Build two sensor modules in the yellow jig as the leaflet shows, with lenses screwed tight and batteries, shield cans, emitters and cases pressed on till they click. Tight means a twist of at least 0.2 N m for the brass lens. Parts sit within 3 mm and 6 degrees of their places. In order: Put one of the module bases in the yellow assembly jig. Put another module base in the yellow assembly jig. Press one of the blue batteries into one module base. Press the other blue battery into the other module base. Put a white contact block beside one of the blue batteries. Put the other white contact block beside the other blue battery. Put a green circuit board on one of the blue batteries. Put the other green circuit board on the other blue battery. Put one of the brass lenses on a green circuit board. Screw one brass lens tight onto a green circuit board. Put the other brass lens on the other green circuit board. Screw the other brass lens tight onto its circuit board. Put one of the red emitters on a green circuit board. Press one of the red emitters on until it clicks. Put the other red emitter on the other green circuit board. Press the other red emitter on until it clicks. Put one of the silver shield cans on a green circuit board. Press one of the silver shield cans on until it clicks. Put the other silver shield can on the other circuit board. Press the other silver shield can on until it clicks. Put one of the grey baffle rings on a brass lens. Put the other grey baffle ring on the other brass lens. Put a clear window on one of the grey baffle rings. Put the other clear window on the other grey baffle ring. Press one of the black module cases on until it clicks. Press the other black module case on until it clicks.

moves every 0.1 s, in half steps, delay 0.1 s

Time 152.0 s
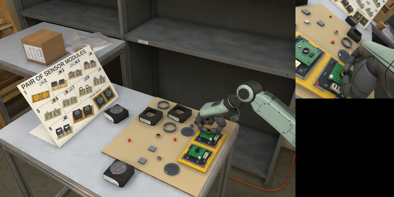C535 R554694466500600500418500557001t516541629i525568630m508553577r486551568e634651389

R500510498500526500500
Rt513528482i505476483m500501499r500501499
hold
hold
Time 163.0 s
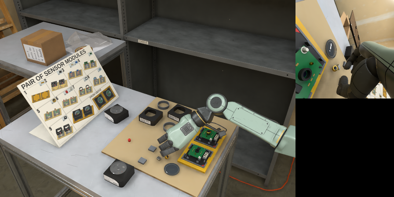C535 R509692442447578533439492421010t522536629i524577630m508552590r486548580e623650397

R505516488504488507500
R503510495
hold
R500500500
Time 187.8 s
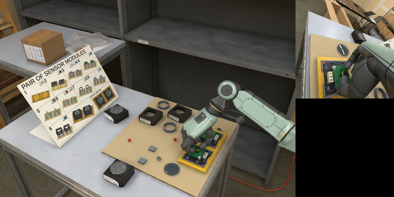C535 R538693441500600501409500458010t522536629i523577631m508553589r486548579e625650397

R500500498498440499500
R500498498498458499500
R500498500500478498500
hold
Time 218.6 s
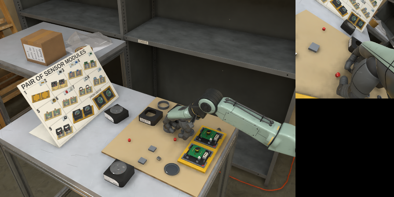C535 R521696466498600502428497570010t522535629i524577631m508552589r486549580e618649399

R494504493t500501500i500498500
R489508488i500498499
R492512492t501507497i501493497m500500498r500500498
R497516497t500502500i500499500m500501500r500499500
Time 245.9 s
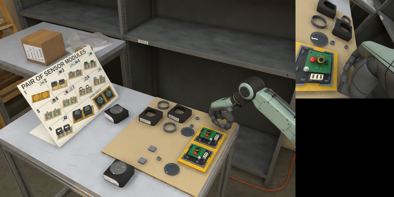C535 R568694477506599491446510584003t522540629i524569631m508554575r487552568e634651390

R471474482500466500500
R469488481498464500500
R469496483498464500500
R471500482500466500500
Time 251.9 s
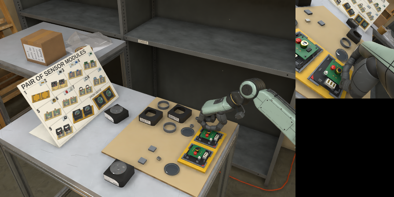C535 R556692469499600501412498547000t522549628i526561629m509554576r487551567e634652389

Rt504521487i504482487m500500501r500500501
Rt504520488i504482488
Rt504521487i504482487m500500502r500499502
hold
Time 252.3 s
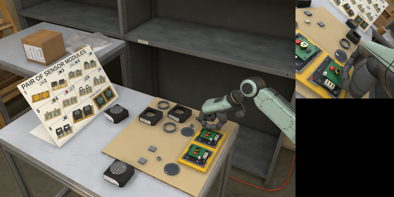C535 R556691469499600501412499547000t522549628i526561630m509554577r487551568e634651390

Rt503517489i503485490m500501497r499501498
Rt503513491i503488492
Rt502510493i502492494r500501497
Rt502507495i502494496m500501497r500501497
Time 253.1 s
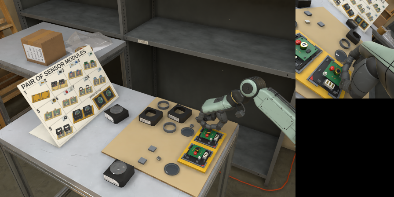C535 R556690469499600501412498547000t522548627i527563629m509555572r486552565e634651390

R490490494500502500500t500486501i499515502m500495513r500497513
R476494487500504500500i498513501m499499509r500498508
R455496474500510500500t500495501m499500508r500499507
R435500462500514498500i498501500m500501506r500499504
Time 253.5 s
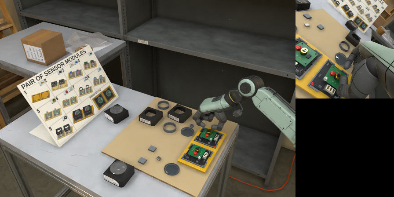C535 R552689467499600501413499550011t522535628i526577631m508552584r486549575e633651390

R421500453498516499500t500501500m500500505
R416500450498518499500t500501500
R414500449500520498500i500499500
R414500449500520498500i500499500
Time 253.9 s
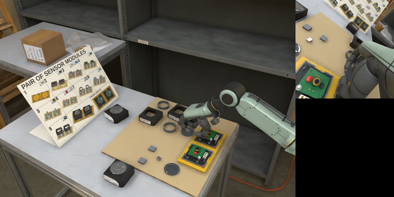C535 R532689456501600500422501563010t522536628i524577631m508552590r486548579e627651393

R414504451498518500500t501501500i500499500
R414508451498518500500
R418520452498518499500t500501500i499499500
R423530455498516499500t500501500
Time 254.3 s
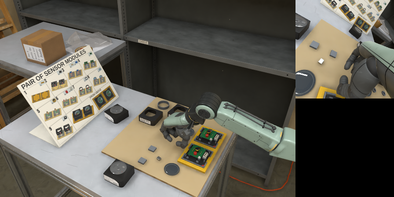C535 R513691445503600499432503573008t522537629i524576631m508552590r486548579e614649395

R442530467498512500500i500499500
R464520478499508502500
R485510489
hold
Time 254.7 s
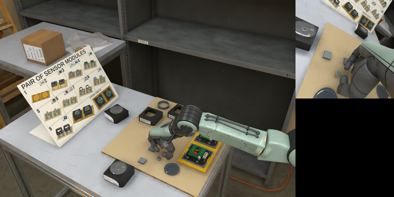C535 R504696440502600497437504578008t522537629i524576631m508552590r486548579e607647395

R502500500500500500500
R500500500
hold
R495502495
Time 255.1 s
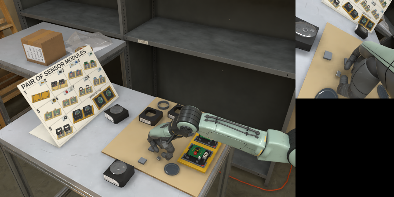C535 R504696440502600497437504578007t522537629i524576631m508552590r486548579e607647395

R490506492
R492510494
R497514497
R500514498
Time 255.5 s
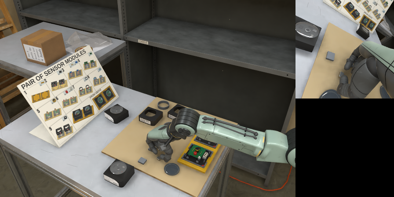C535 R502698439503600497437504578007t522537629i524576631m508552590r486548579e606646395

R500514500
R500510500
hold
hold
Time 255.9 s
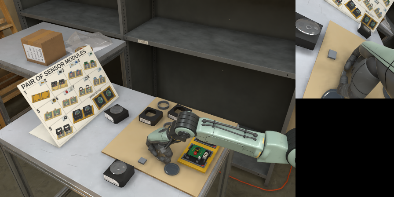C535 R502700438502600497437504578007t522537629i524576631m508552590r486548579e606646395

Ri500498500
Rt500504500i500495500
Ri500495500
Ri501495500
Rt500503500i501495500
Rt500498499i500499499
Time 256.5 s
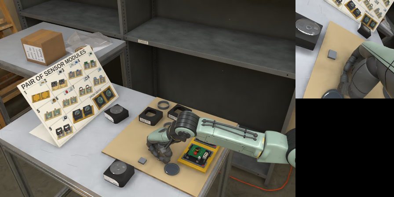C535 R502700438502600497437503578002t522540629i524570631m508552590r486548579e606646395

Rt500501499i500497498m500500499r500500499
Rt501504498i501496497m500500496r500500497
Rt501505498i501495498r500500496
Rm500500496
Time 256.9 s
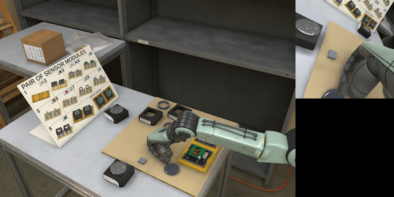C535 R502700438502600497437504578002t522540629i524569631m508552588r486548578e606646395

Rt500507497i501494497m500500496r500500497
Rm500500496r500500497
Rm500500496r500501497
Rm500500496r500501497
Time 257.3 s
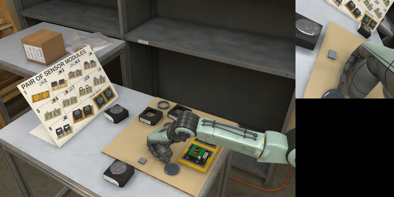C535 R502700438502600497437504578002t522540629i525569631m508552583r486548574e606646395

hold
R500494500m500500497r500501497
R502484500
R511466502m500501498r500501498
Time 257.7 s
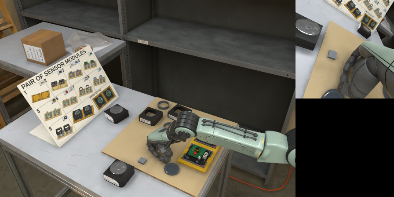C535 R502699438502600497437503578002t522540629i525569631m508552578r486550570e606646395

R522454505500496500500
R546452510500490500500m500502498r500502498
R569458514500488500500
R586474516500486500500
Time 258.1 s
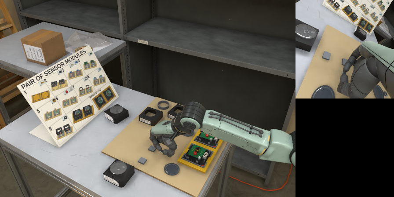C535 R508691439502600498434503575003t522540629i525569631m508554576r486551568e610648395

R594488516500482498500
R595498518500482498500
R591500517500484498500
R576502515500486498500
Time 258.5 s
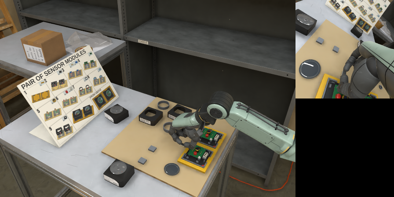C535 R528687443502600498425503566003t522540629i525569631m508555575r486552567e627651391

R558504511500488498500
R534512506
R513518503
R502520501500500500500
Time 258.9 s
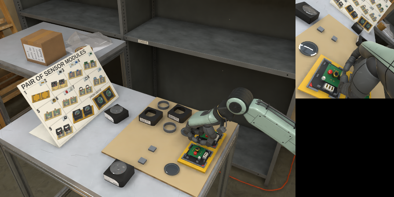C535 R541688445503600498420503560003t522540629i525569631m508555575r486552567e636652386

R498518500
R500512500
hold
hold
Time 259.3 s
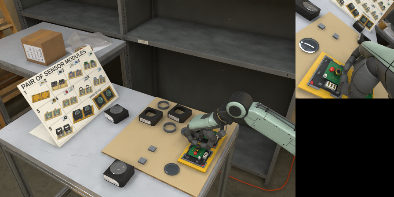C535 R541692445503600498420503560003t522540629i525569631m508555575r486552567e637652386

hold
R498502500
R498504500500502500500
hold
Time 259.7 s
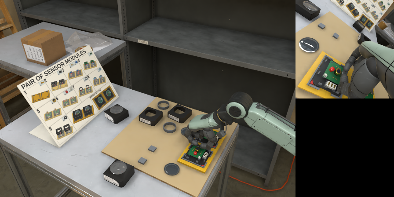C535 R541692445503600498420503560003t522540629i525569631m508555575r486552567e637652386

hold
hold
R502500500500502500500
hold
R500502500
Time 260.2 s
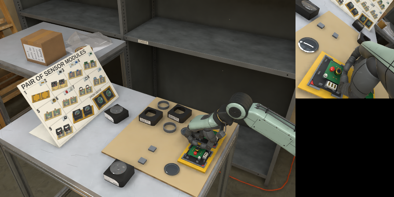C535 R541692445503600498421503561003t522540629i525569631m508555575r486552567e637652386

R500506500
R500506500
R500506500
hold
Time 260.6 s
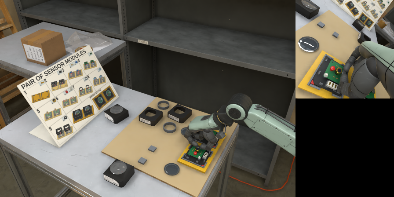C535 R541693445503600498421503561003t522540629i525569631m508555575r486552567e637652386

hold
R502502500t501503499i501497499
R502500500t500499500i500499500
Ri500501500
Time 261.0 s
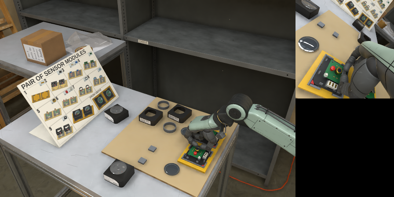C535 R541693445503600498421503561003t523540629i525570631m508555575r486552567e637652385

R501498498
R501494498503500503500t500498500i500502500
R500488500506500509500t500498500
R498490500t500498500i499504500m500499502r500499502
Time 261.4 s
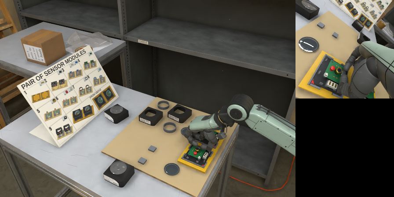C535 R541693445501600500421501561005t522538629i525571631m508555575r486552567e638652385

Rt500499500m500498507r500497507
Rt500501500m500498509r500497508
Rt500501500m500499509r500498508
Rt500502500i500497499m500500508r500499507
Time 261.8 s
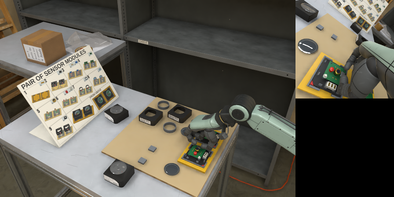C535 R541692445499600501421499561006t522538629i524575631m508552585r486549575e639651384

Rt500505500i501494499
hold
Ri501495500
Rt500502500i500496500
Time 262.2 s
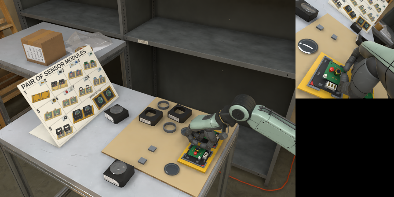C535 R541692445499600501421499561000t522542629i525569630m508552590r486548580e639651384

Rt500503500i500496500
Rt500503500i500495500
Rt500504500
Rt500504500
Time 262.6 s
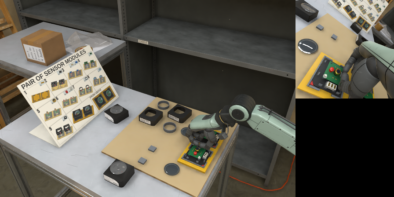C535 R541692445499600501421499561000t522545629i525564631m508552590r486548580e639651384

Rt500504500
Rt500502498i500497498r500500499
R500502500m500500497r500500497
Rt500501499m500499496r500500496
R500506500i500497499m500500496r500500496
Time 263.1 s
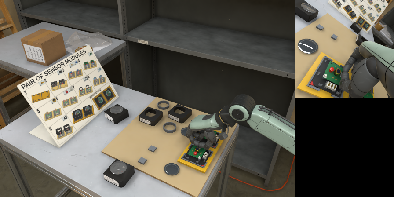C535 R541692445499600501421499561000t522547628i525563630m508552588r486548578e639651384

R500510500m500500496r500501497
R500512500r500501498
R501514498t501507497i501494497
R501518498t503517491i503485491m500500499r500500499
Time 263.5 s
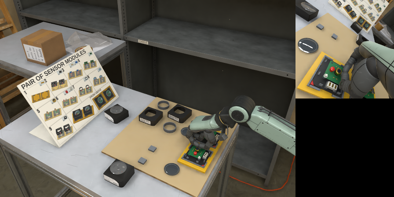C535 R541693445498600501421498561000t522547628i525562630m508552583r486549574e640651384

R502520500t504525484i505477484m500501497r500501497
Rt505526483i505477483m500500496
R502516500i505477483r500501497
R502510500m500500497r500501497
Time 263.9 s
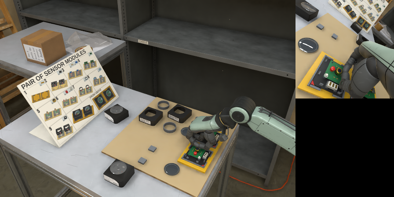C535 R541693445498600501421498561000t522548627i526561629m508553581r486550572e640651384

R502504500m500501497r500501497
R500496500
R500490500t505526482m500501498
R500488500t505524484i505479484
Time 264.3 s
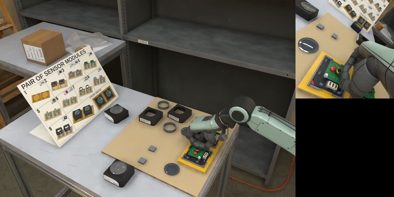C535 R541693445499600501421499561000t522549628i526561629m508553577r486551568e640652384

R501490498t504522486i504480486
Rm500500501
hold
Rt504521487i504482487r500500501
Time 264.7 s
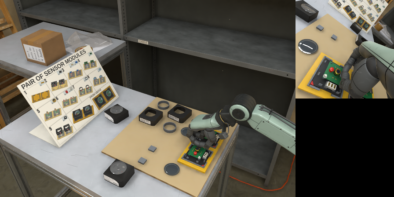C535 R541691445499600501421499561000t522549628i526561630m508554576r486551568e639652384

Rm500500501
Rt503518489i503485489m500501497r500501498
Rt503514491i503488492
Rt502511493i502491494r500501497
Rt502507494i502494495m500501497r500501497
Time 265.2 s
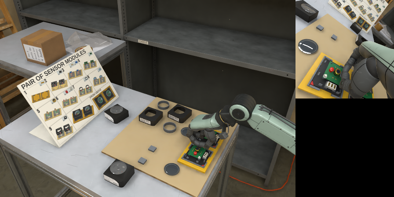C535 R541691445499600501421499561000t522549628i525561630m508555574r486552567e639651384

Rt501504496i502497497m500501497
R500498500t501501498i501500499
R500496500t499493504i499508505m500498504r500499502
R498492500t496478512i497525513m500498508r500498508
